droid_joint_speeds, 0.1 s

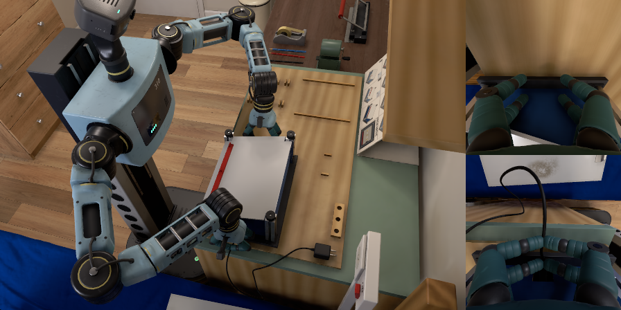R joints 72 67 -84 123 -102 84 54, 394 -245 828, 1 1 -100, -100 -3 -1, 0, tips 19 -5 109, 19 6 108, -19 7 108, -19 -7 108. L joints 75 53 -84 121 -95 76 66, 397 111 855, 0 -25 -97, 100 -1 0, 49, tips 19 33 131, 19 -33 131, -19 -33 131, -19 33 132. Torso joints 634. Base. Camera 588 -626 1793, -23 56 -79, 96 27 -9

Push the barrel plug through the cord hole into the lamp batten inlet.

[-0.01, 0.09, 0.01, 0.00, 0.02, -0.03, -0.10, 1.00, 0.000, -0.095, 0.035, 0.000, 0.105, 0.055, 0.000, 0.100, 0.050, 0.000, -0.100, 0.050, 0.02, -0.04, -0.01, -0.01, -0.01, 0.04, 0.04, 0.56, 0.000, 0.000, 0.000, 0.000, 0.000, 0.000, 0.000, 0.000, 0.000, 0.000, 0.000, 0.000, 0.000, 0.000, 0.000, 0.00]
